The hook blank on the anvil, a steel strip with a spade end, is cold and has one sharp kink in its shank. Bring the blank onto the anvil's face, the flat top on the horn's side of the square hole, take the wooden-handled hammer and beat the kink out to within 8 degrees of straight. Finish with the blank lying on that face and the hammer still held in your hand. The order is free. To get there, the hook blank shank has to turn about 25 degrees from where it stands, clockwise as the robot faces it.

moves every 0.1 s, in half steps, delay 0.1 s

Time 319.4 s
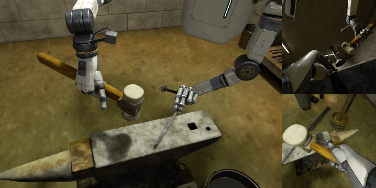C545 R475614358548585522458544421000t564597578i521534577m505531564r489529557l473532562e468566435 L539635366465500406500600500000t515460624i524447625m506447625r490457556l478459551e607615404

R414490483
R418492483
R423490484
R448490490
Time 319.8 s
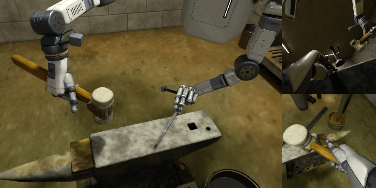C545 R457614355549585521458544421000t564597578i521534577m505531564r489529557l473533562e472563425 L539635366465500406500600500000t515460624i524447625m506447625r490457556l478459551e607615404

R480488496
R499488498
hold
hold
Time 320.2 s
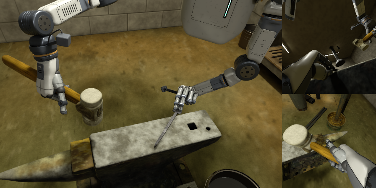C545 R455614354548585521458544421000t564597578i521534577m505531564r489529557l473533562e473562423 L539635366465500406500600500000t515460624i524447625m506447625r490457556l478459551e607615404

R528490501491500492500
R565490504490500491500
R591488507490500489500e477518552
R606486508489500485500e482512546 Le500502500
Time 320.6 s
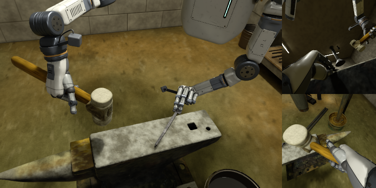C545 R466614355550584520458543420000t564597578i521534577m505531564r489529557l473532562e470565431 L539635366465500406500600500000t515460624i524447625m506447625r490457556l478459551e607615404

R625486508488500483500
R638486508486500484500
R638486508486498484500
R638486508487498481500
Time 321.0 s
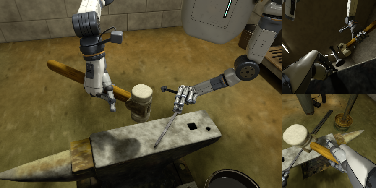C545 R495613357556581516462543418000t564597578i521534577m505531564r489529557l473533562e468569437 L539635366465500406500600500000t515460624i524447625m506447625r490457556l478459551e607615404

R636490509488500483500
R582572512502500512500e519524470
R506692519524500553500
R469664521524502545500
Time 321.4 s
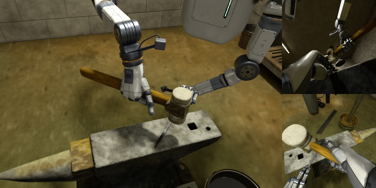C545 R511633360543587523455543422000t564597578i521533576m505530563r489529557l473532562e473575431 L539634366465500406500600500000t515459624i524446625m506446625r490457556l478459551e607616404

R499450503487500481500 Lt505484494m499510495
R514364510479498456500
R504476492493498498500
R483650506523498549500e547536432
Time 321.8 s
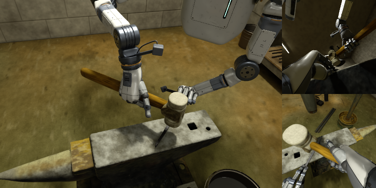C545 R513623358551584516459540418000t565597578i521532575m505530563r488529557l473533562e471574434 L539634366465500406500600500000t516460624i524447625m506447625r490457556l478459551e607615404

R482600517517500524500e521518470
R502390512482496464500
R505376509481498462500 Lt502484494m499508496
R501524491500498513500
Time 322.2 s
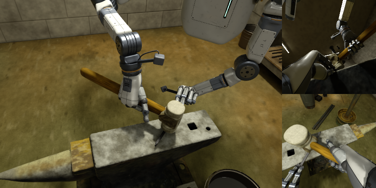C545 R512620359555582515460542418000t564597578i521533577m505531564r489529557l473532562e470572436 L539634366465500406500600500000t517460624i524447625m506447625r490457556l478459551e607615404

R492674509528498552500
R491554510509500514500e512510479
R493372517481498458500
R494386506482500466500 Lt501484493i497510496m500509495
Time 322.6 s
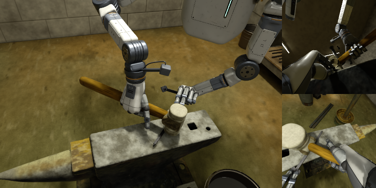C545 R511627361551583520458545421000t564597578i521534578m505531564r489529557l473532562e471574435 L539635366465500406500600500000t517460624i524447625m506447625r490457556l478459551e607616404

R505544490502498518500
R504682505529498554500
R494552506506500513500e515512476
R487382525484496459500e458460556 Lt500484494
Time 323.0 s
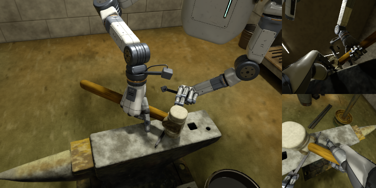C545 R512635359543588522454542421000t564597577i521530574m505529562r488529556l473533562e474576431 L539634366465500406500600500000t517460624i523447625m507447625r490457556l478459551e607615404

R487372513481498462500
R504504488496498508500
R516676497528498552500
R504618501518500534500
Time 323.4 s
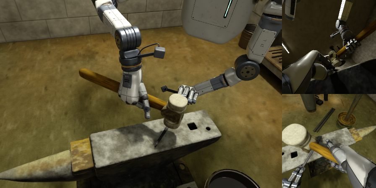C545 R512633359546586522456544421000t564597578i521533576m505530563r488529557l473533562e474576431 L539635366465500406500600500000t516459624i523446626m507447625r490457556l478459551e607616404

R492494503495502497500
hold
R497494499
Lt499485494i499510496
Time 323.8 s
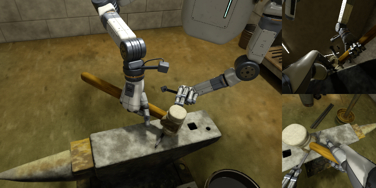C545 R512633360545586522456543422000t564597578i521533576m505530563r488529557l473533562e473576432 L539634366465500406500600500000t516460624i523446626m507447625r490457556l478459551e607616404

R497494499
R497492499
R497476499
R496454499
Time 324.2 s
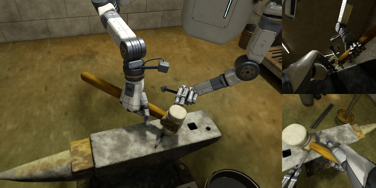C545 R511632360545587523455544422000t564597578i521533576m505530563r488529557l473533562e473575431 L539634366465500406500600500000t516460624i524447625m507447625r490457556l478459551e607616404

R486428496
R472416497
R443438494
R416466490491498492500
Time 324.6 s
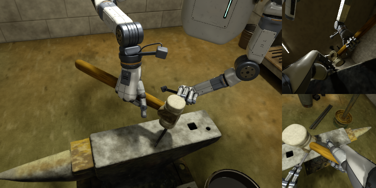C545 R505619360544587523455543422000t564597578i521533576m505530563r488529557l473533562e470570433 L539634366465500406500600500000t516460624i524447625m507447625r490457556l478459551e607616404

R401480487
R400480485493500492500
R403478486493500492500
R403480488491500492500
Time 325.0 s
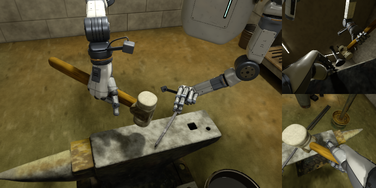C545 R483617357545586523456544422000t564597578i521533576m505530563r488529557l473533562e469567434 L539635366465500406500600500000t516460624i524447625m507447625r490457556l478459551e607616404

R403480488491500492500
R405478488491500492500
R411478488491500492500
R416480488
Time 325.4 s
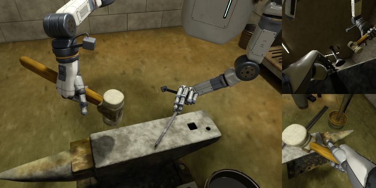C545 R463615355547585522457544421000t564597578i521533576m505530563r488529557l473533562e471564428 L539635366465500406500600500000t516460624i524447625m507447625r490457556l478459551e607616404

R438484491
R473486494
hold
hold
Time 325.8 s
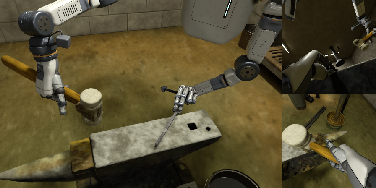C545 R454614354547585522457544421000t564597578i521533576m505530563r488529557l473533562e473562423 L539635366465500406500600500000t516460624i524447625m507447625r490457556l478459551e607616404

hold
hold
hold
R501490502
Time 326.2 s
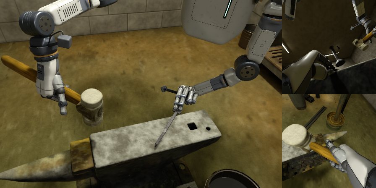C545 R454614354547586522457544421000t564597578i521533576m505530563r488529557l473533562e473562423 L539635366465500406500600500000t516460624i524447625m507447625r490457556l478459551e607616404

hold
R501490502493500492500
hold
R502488499
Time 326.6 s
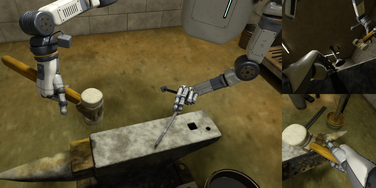C545 R455614355548585522457544421000t564597578i521533576m505530563r488529557l473533562e473562423 L539635366465500406500600500000t516460624i524447625m507447625r490457556l478459551e607616404

R506488500 Lt498485494i498508497m498510495
R535488503490500491500
R566488509490500489500e476516553
R589486512489498487500e475512557
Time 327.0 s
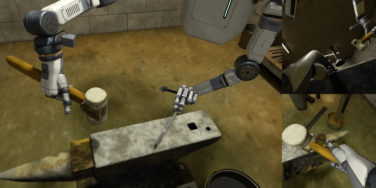C545 R462614355549584521458544421000t564597578i521533576m505530563r488529557l473533562e470564429 L539635366465500406500600500000t515460624i524447626m505447625r490457556l478459551e607615404

R604486515487498486500
R622486518485500482500
R633484518485500482500
R635482518487500481500
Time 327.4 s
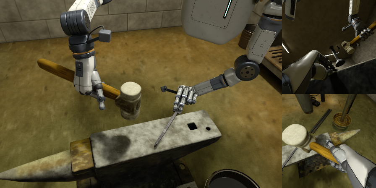C545 R487613359555582517461543419000t564597578i521533576m505530563r488529557l473533562e467567439 L539635366465500406500600500000t515460624i524447626m505447625r490457556l478459551e607616404

R633484518487498481500
R624498517489498485500
R573598516506500519500e522532465
R515712512528500558500e552558423
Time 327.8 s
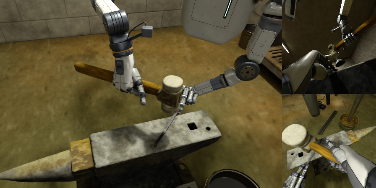C545 R511620362554583517461542418000t565596578i521533576m505530563r488529557l473533562e469572438 L539634366465500406500600500000t515460624i524447626m505447625r490457556l478459551e607616404

R489628510516500535500e531536456
R492492509497498497500
hold
hold
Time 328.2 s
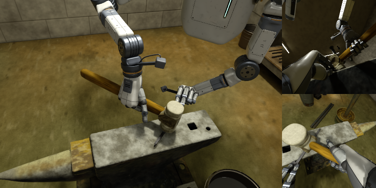C545 R510633364546586523456544422000t563597578i521532576m505530563r488529556l473533562e472575435 L539634366465500406500600500000t513460624i524447626m505447625r490457556l478459551e607616404

Lt502485494i498509496
hold
R499492498
R499476498
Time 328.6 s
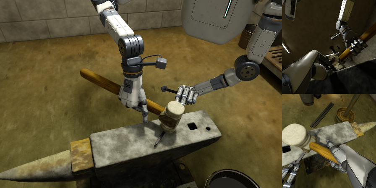C545 R510632364545586523456544422000t563597578i521532576m505530563r488529556l473533562e472575435 L539634366465500406500600500000t514460624i525447625m505447625r490457556l478459551e607616404

R497454499
R489430498
R473418496492500494500
R444436491
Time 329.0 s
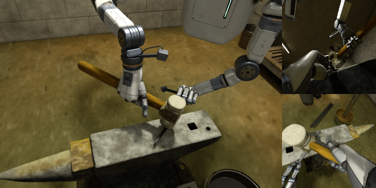C545 R508621364544587524455544422000t563597578i521533576m505530563r488529556l473533562e470571435 L539634366465500406500600500000t514460624i525447625m505447625r490457556l478459551e607616404

R419464485491500492500
R403480482493500492500 Lt503484494i497509497
R403480480492500490500
R404478480
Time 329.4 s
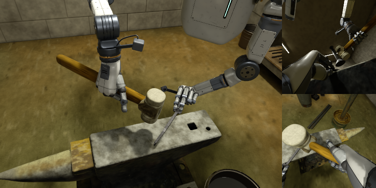C545 R489617361545586524457545422000t563597578i521533576m505530563r488529556l473533562e468567436 L539634366465500406500600500000t514460624i524447625m505447625r490457556l478459551e607616404

R404478480491500492500
R406480479491500492500
R406480479
R412480483
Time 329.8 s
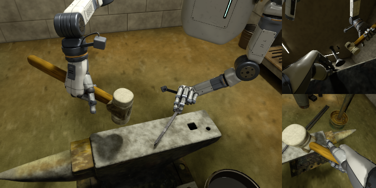C545 R468615357546585523457545421000t563597578i521533576m505530563r488529556l473533562e469565431 L539634366465500406500600500000t514460624i524447626m505447625r490457556l478459551e607616404

R420480483489500493500
R438482485
R468486492
hold
